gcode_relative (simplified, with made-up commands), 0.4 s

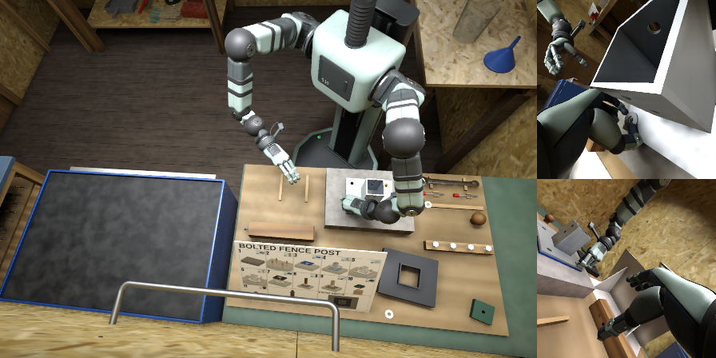R 438 87 169, 11 60 -79, 13 78 61, 81, tips 13 -10 103, 18 89 104, 3 90 105, -11 90 102. L 362 307 82, 0 0 -100, -16 99 0, 12, tips 15 -22 91, 15 -55 92, 5 -38 54, -9 -36 48. Base. Camera 725 400 1136, -21 -33 -92, -71 70 -9

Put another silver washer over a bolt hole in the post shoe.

T2 G91 G1 X-0.4 Y0.6 Z-5.1 A0.0 B0.0 C0.0 S8.5
T2 M100 (thumb) -1.2 1.3 0.7
